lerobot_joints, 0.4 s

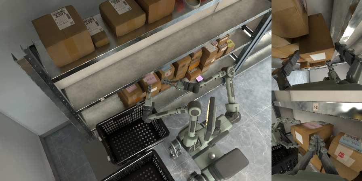R joints 121 23 -78 111 52 -58 79, 540 150 1258, 77 62 -13, 61 -78 -12, 0. L joints 158 -16 127 119 -65 -101 -27, 555 259 1223, 79 -62 0, 0 0 100, 116. Torso joints 288. Camera -77 695 2669, 41 -21 -89, -51 -86 -4
{"right_j1.pos": 120.7, "right_j2.pos": 23.4, "right_j3.pos": -78.2, "right_j4.pos": 111.0, "right_j5.pos": 51.7, "right_j6.pos": -57.7, "right_j7.pos": 79.1, "right_grip.pos": 0, "left_j1.pos": 158.0, "left_j2.pos": -16.2, "left_j3.pos": 126.8, "left_j4.pos": 118.5, "left_j5.pos": -65.0, "left_j6.pos": -101.0, "left_j7.pos": -26.8, "left_grip.pos": 100, "t1.pos": 287.9}

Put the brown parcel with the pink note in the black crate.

{"right_j1.pos": 120.7, "right_j2.pos": 23.4, "right_j3.pos": -78.2, "right_j4.pos": 110.9, "right_j5.pos": 51.7, "right_j6.pos": -57.7, "right_j7.pos": 79.1, "right_grip.pos": 0, "left_j1.pos": 158.0, "left_j2.pos": -16.2, "left_j3.pos": 126.9, "left_j4.pos": 118.5, "left_j5.pos": -65.0, "left_j6.pos": -100.9, "left_j7.pos": -26.8, "left_grip.pos": 80, "t1.pos": 287.9}
